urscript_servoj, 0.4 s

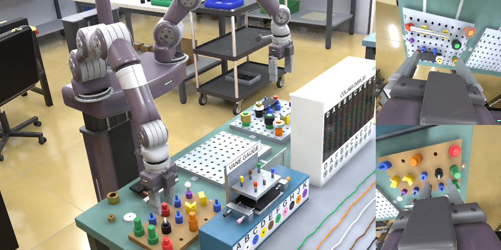R joints 18 51 14 81 0 35 -18, 502 -331 110, -1 0 -100, 0 -100 0, 41. L joints 34 35 4 103 0 38 -34, 403 423 216, 0 0 -100, 0 -100 0, 94. Torso joints 827. Base. Camera 1320 -1019 892, -63 63 -46, 74 67 -10
servoj([0.3133, 0.8874, 0.2427, 1.4081, 0.0039, 0.6073, -0.3163]) # right
rq_move(144) # right
servoj([0.6009, 0.6184, 0.0642, 1.7915, 0.0012, 0.6681, -0.6019]) # left
rq_move(0) # left
set_torso([0.827])
set_base([0.000, 0.000, 0.0000])

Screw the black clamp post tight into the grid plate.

servoj([0.3144, 0.9222, 0.2482, 1.3853, 0.0041, 0.5900, -0.3175]) # right
set_base([0.000, 0.000, 0.0001])
